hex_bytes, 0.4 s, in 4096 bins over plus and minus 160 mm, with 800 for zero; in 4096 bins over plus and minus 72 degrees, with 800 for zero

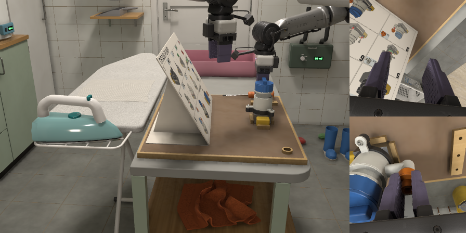R 300 390 1260, -1 100 -2, 12 3 99, 14. L 125 246 1062, 0 100 0, 33 0 -95, 46. Base. Camera 523, -1 38 93, 100 1 0

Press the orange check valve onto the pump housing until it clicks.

8088107D68067FD7FEB16800800800800800800834800800800
